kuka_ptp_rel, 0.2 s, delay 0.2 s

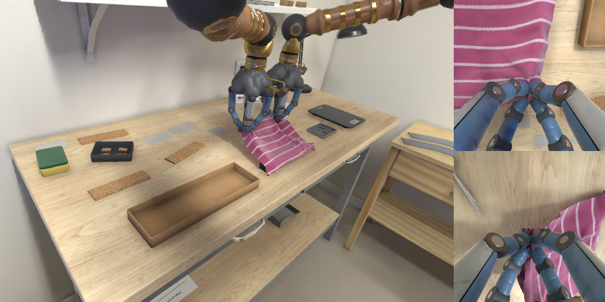R joints 58 72 -111 90 70 -70 -96, 668 -371 1002, 0 0 -100, -70 71 0, 6, tips 0 -12 180, 15 1 180, -1 13 180, -15 1 180. L joints -6 59 -81 60 59 -81 21, 661 -203 1003, 0 0 -100, -70 72 0, 6, tips 0 12 180, 13 -1 181, 0 -14 181, -14 0 180. Torso joints 619. Base. Camera 161 407 1367, 59 -63 -51, -68 -72 10

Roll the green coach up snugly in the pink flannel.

R: PTP_REL {A1 0.06, A2 -0.69, A3 -0.47, A4 -0.58, A5 -0.58, A6 0.57, A7 -0.21}
R: GRIP(0.0)
R: SET_thumb({thumb_x 0.0, thumb_y 2.1, thumb_z -1.0})
R: SET_index({index_x -3.1, index_y 0.1, index_z -2.0})
R: SET_middle({middle_x 0.0, middle_y -2.0, middle_z -2.0})
R: SET_ring({ring_x 3.0, ring_y 0.0, ring_z -2.0})
L: PTP_REL {A1 -0.51, A2 -0.59, A3 0.02, A4 -1.16, A5 -0.36, A6 0.88, A7 -0.42}
L: GRIP(0.0)
L: SET_thumb({thumb_x 0.0, thumb_y -1.0, thumb_z -1.0})
L: SET_index({index_x -2.0, index_y 0.0, index_z -2.0})
L: SET_middle({middle_x 0.0, middle_y 3.0, middle_z -2.0})
L: SET_ring({ring_x 3.0, ring_y 0.0, ring_z -2.0})
